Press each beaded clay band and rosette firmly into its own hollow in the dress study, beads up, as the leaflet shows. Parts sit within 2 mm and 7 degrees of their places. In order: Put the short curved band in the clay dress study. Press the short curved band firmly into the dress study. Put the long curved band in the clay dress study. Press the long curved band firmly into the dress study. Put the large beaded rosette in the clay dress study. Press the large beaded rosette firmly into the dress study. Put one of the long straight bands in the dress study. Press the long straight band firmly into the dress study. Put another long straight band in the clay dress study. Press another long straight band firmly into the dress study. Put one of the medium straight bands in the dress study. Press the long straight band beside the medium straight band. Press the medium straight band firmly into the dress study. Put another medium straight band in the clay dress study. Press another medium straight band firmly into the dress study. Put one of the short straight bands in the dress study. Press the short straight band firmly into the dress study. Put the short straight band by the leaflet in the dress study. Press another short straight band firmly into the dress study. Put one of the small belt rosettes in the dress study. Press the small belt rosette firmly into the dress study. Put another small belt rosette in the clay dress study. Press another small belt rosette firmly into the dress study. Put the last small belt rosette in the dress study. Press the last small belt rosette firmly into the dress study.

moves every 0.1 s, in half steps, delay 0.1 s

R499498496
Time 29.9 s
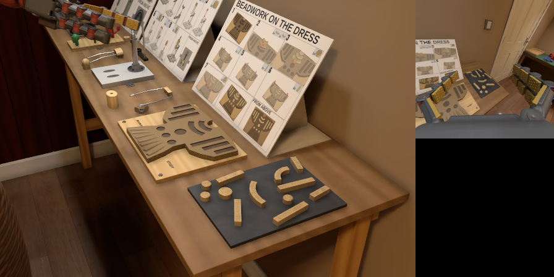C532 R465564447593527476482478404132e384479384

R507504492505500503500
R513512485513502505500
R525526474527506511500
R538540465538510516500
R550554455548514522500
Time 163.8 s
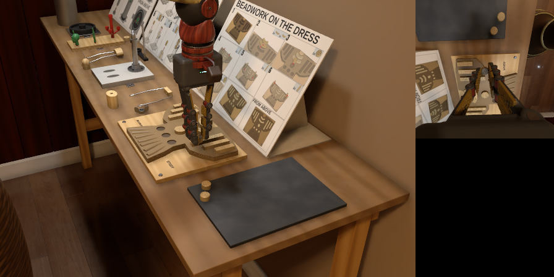C532 R495624458501600499411500455018e431490408

R438502552
R451508539
R465514528
R482516512
R495512503
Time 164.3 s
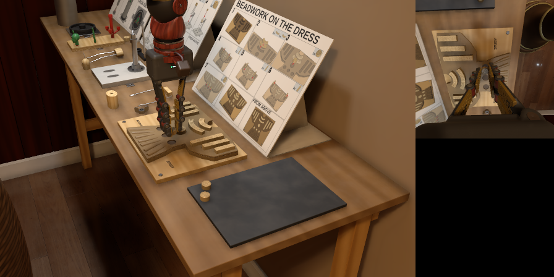C532 R482627470500600499411500455018e425489414

R499506496
R501500496
hold
hold
R500498498
hold
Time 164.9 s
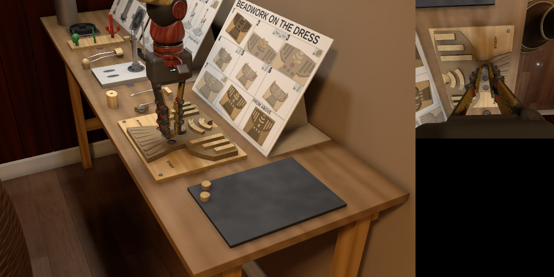C532 R482629470500600500411500455018e425490414

R501498496
hold
hold
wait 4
R500504498
R498510498
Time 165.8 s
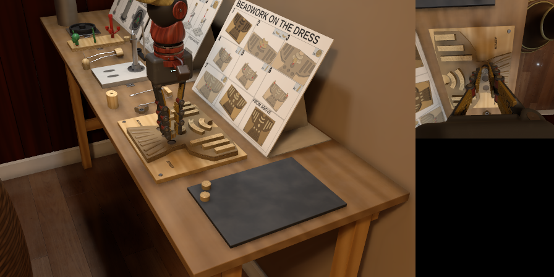C532 R482629470500600500411500455018e425490414

R498514498
R498512498
R499510496
R499506496
R500504498
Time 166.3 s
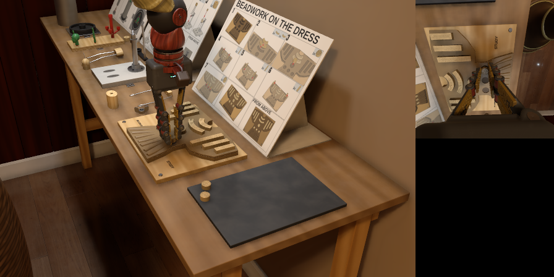C532 R482632470500600500411500455018e426492415

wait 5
R499496496
hold
hold
hold
R500496498500500500510
R500496498500500500506
hold
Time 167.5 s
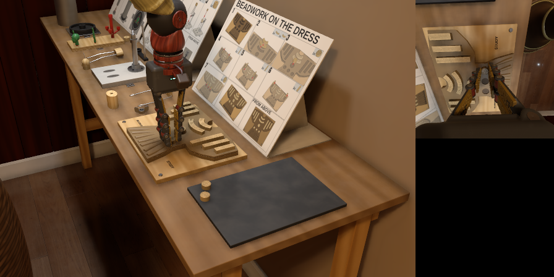C532 R482633470500600500411500455018e427493416

hold
hold
hold
R500492498
R500484498
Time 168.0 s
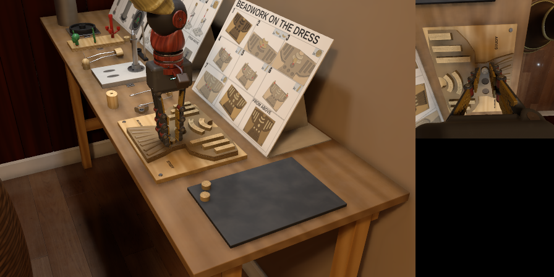C532 R482633470500600500411500455024e427493416

R497478497500500502500
R492482493498500509500
R488486490493500514500
R484492491492500518500
R486496493493500516500
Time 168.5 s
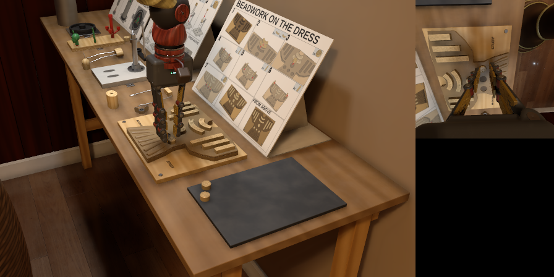C532 R480630469495600497411494455024e427492416

R490500494494500511500
R495502495497500507500
R495506495
R497508497
R500506498
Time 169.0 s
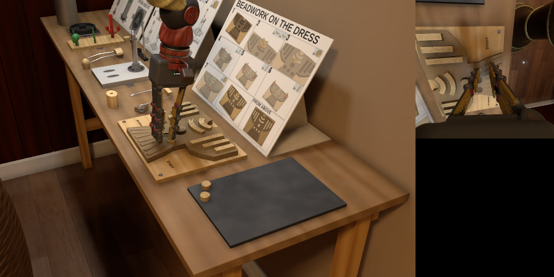C532 R478631468486599493412484455024e430494418

R500506498
hold
R497508497
hold
hold
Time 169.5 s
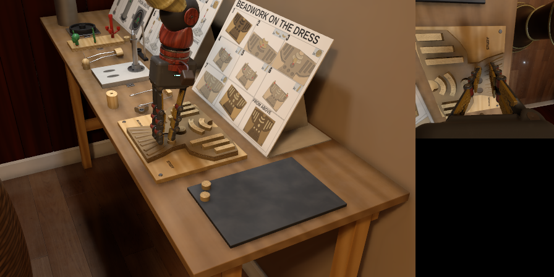C532 R478632468487599493412485455023e431494418

hold
R495496495
R495486495
R497480497
R500478498
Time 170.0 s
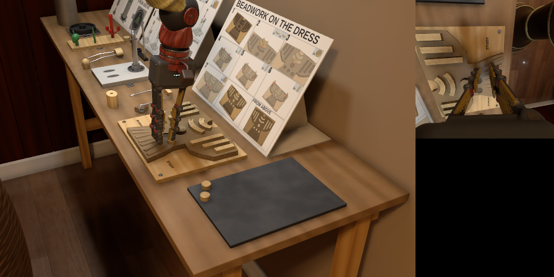C532 R478631468486599493412485455024e430493417

R498484498
hold
hold
hold
R506490482500500500505
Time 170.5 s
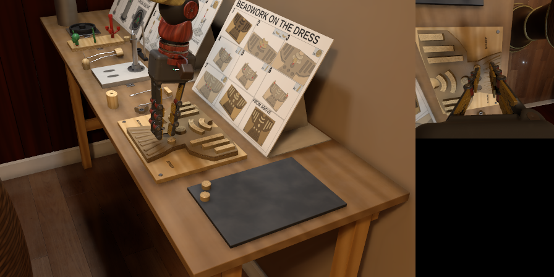C532 R478628468486599493412484455024e429492417

R517484464502500498500
R531484436503500497500
R540488412505502495500
R547494396507502492500
R551496393506500489500
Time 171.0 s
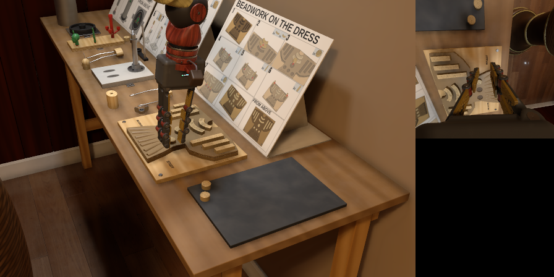C532 R485626453489599496411488456029e430489410

R551496395504500489500
R550498397502500489500
R545502406502500489500
R538508418500500490500
R528514439
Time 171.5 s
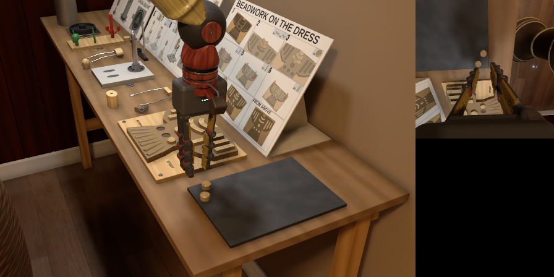C532 R498627428497600501411498455029e431485396

R518520459499500496500
R508522480
R503516493
R498506500
hold
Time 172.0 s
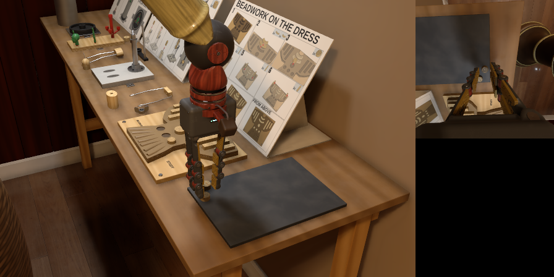C532 R502632420499600501410500455029e434487392

hold
hold
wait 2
R498498500
R497498503
hold
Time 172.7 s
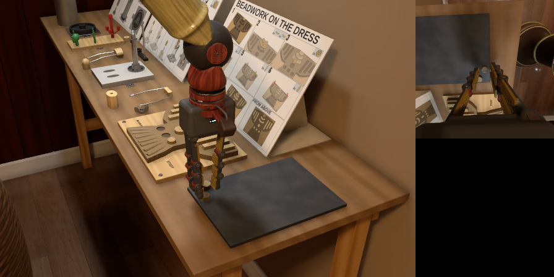C532 R502632420499600500410500455029e434488393

R498496500
Re489514498
Re489514498
hold
hold
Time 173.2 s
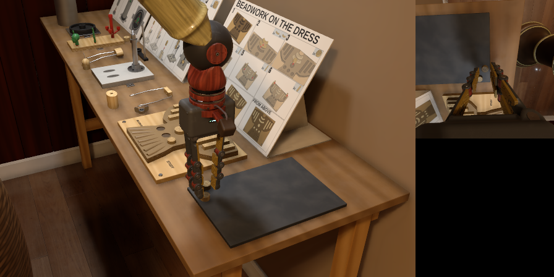C532 R502632421500600500410500455029e433489392

hold
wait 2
R496506501500498498500
R495514503
R495520503
R498516502500500500500
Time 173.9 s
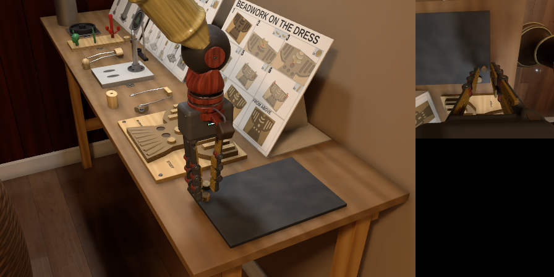C532 R501634421500600500411500455029e434490393

R498512500
R498506498
hold
hold
R498496500500500500471
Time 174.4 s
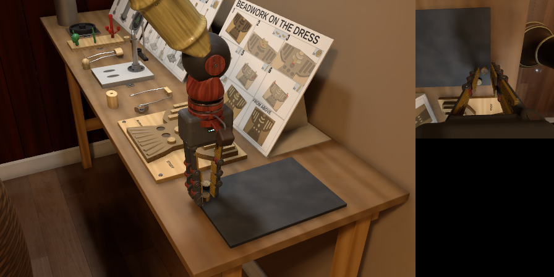C532 R501637421500600500411500455029e435492394

hold
hold
hold
hold
hold
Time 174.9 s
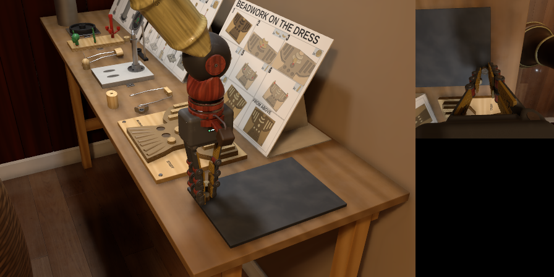C532 R501637421500600500411500455018e435492394

hold
hold
R498480498
R497462503500502500500
R491444522500510500500
R477442546500518500500
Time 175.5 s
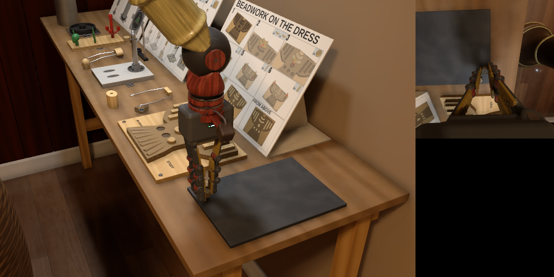C532 R502635421500600500411500455018e434489393

R468454572500528500500
R460474590500536500500
R457490597500540502500
R458496599500544502500
R458498599500546502500
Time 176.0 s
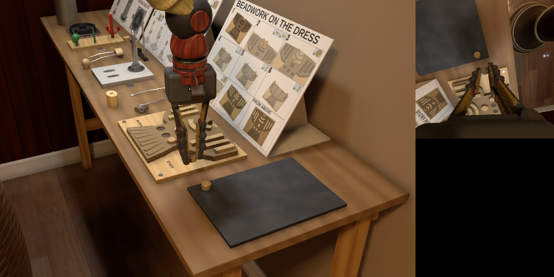C532 R494625438501600500403501476018e427485400

R457496597502544500500
R459498593502540500500
R460500588502538500500
R466502579502530502500
R472504567502522502500
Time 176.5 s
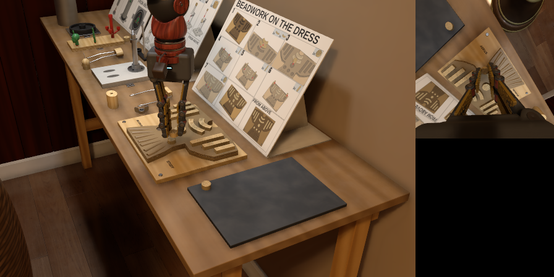C532 R483625463501600499401501515018e424487412

R480510549502516502500
R486516532502510500500
R493514516502504500500
R497510503
R499504496
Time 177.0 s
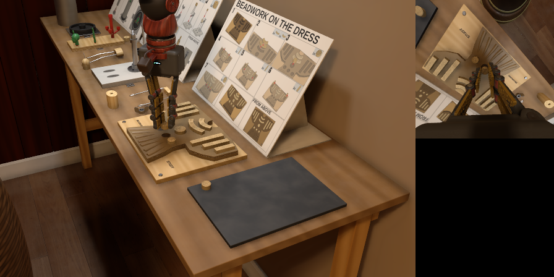C532 R477628478500600499405500531018e424490419

Re502520500
hold
hold
hold
hold
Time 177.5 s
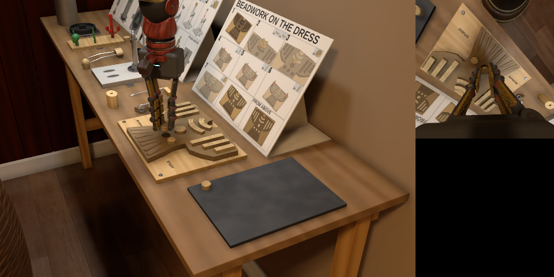C532 R477629478500600500405500531018e424492418

hold
hold
hold
R501496496
R503496495
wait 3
R500504498500502500500
R502510498
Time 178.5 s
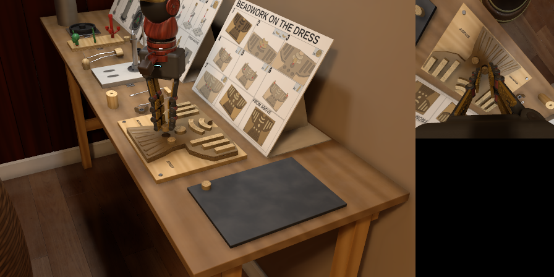C532 R478629477500600500405500531018e424492418

R502514498500502500500
R502510498
R499508496
R499506496
R499504496
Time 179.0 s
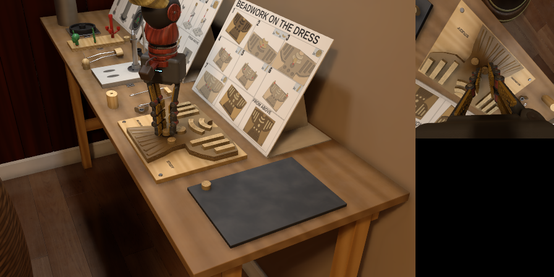C532 R478633478500600499405500532018e425493419

hold
R502500498
hold
hold
hold
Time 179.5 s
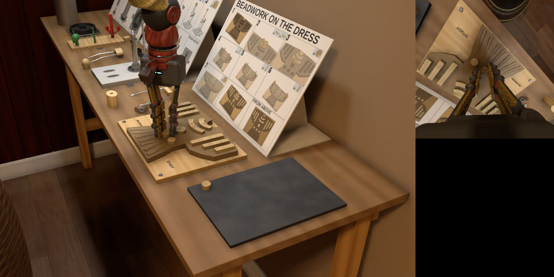C532 R478634478500600500405500532018e426494420

R499496496500500500510
R499496496500500500506
hold
hold
hold
R500498498
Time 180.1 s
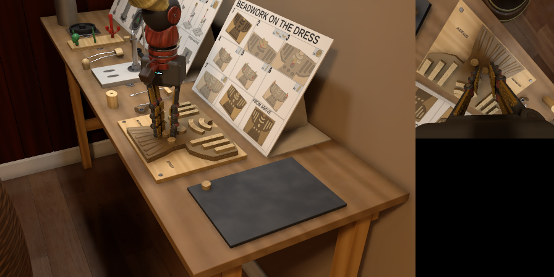C532 R478634477500600500405500532024e426494420

R500496498
R500488498
R500478498
R496478499503500505500
R490484500504500511500
R486490503506500517500
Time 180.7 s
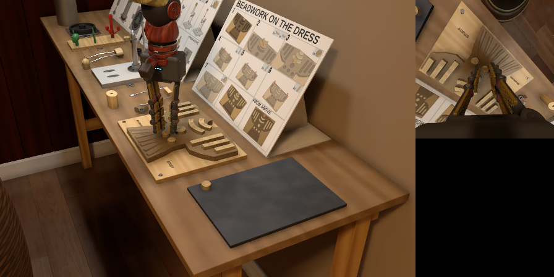C532 R477631478499600500405499532024e425492419

R485492505508500519500
R486498501505500515500
R492500500504500509500
R496504499
R498508498
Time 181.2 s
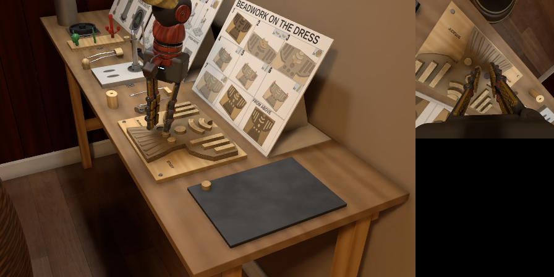C532 R474630478486599504406486532024e428493418

R499508496
R499506496
R499508496
Re505520505
R497508497
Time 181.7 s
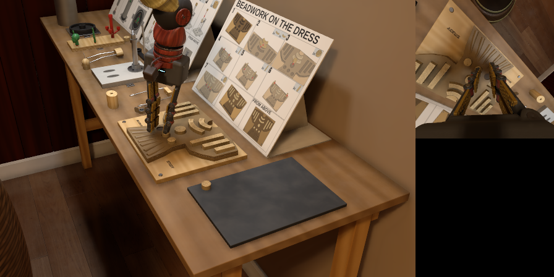C532 R474631478486599505406485531023e429494419

hold
hold
R494498499
R494488499
R496480499
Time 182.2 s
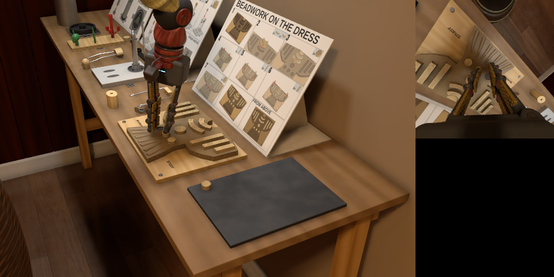C532 R475632478486599505406485531023e428495419

R499478496
R499484496
hold
hold
hold
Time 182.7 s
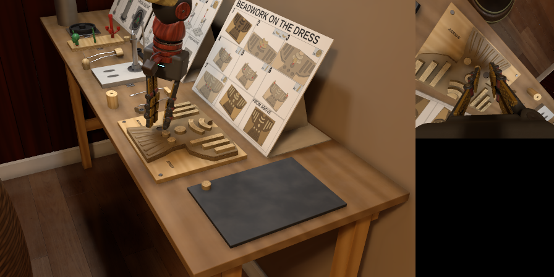C532 R474628479485599505406485531024e427493418

hold
R505488487500500500505
R514482470500500498500
R529482447499500496500
R539490424499500496500
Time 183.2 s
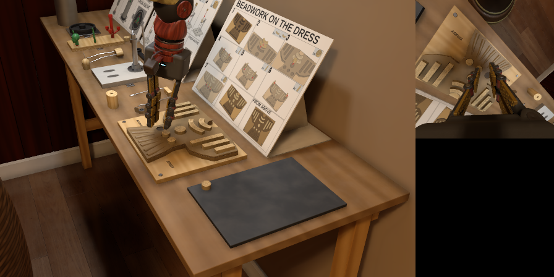C532 R475627476486599505406485531024e427491416

R548494410499500494500
R551498405496500493500
R551498405496500491500
R551498405496498489500
R550496409496498489500
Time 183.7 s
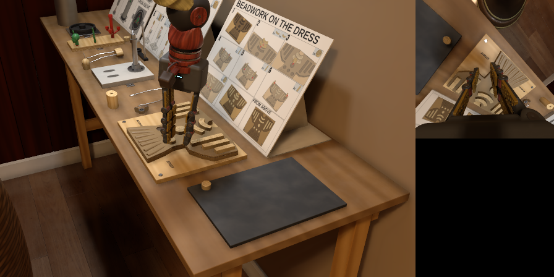C532 R488626454491600503406490532029e430488406

R547498414494500491500
R541504424494500491500
R535510435496500493500
R523516454
R514522470497500497500
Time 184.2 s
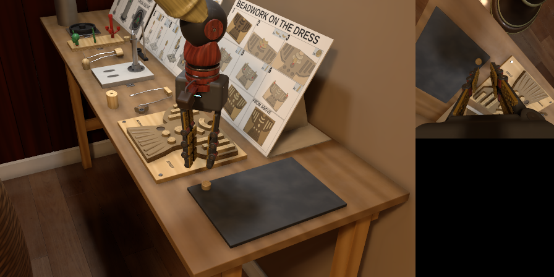C532 R500627434499600501405498531029e432487398

R505520487
R501512496
R498504500
hold
hold
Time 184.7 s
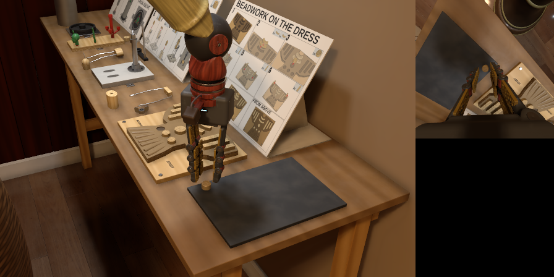C532 R502632430500600500405500531029e435489397

hold
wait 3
R496496501
hold
Re498516500
hold
